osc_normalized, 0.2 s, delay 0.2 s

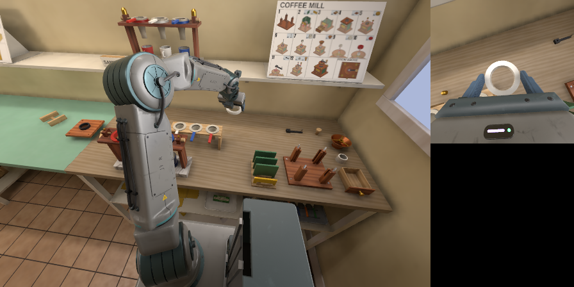R -76 -621 1089, -17 -56 -81, -96 27 1, 79. Base. Head -83 46. Camera -67 70 1532, 8 -69 -72, -99 -12 0

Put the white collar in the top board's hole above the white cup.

[0.220, 0.189, 0.052, 0.000, 0.000, 0.000, -0.25, 0.000, 0.000, 0.000, 0.000, 0.000]
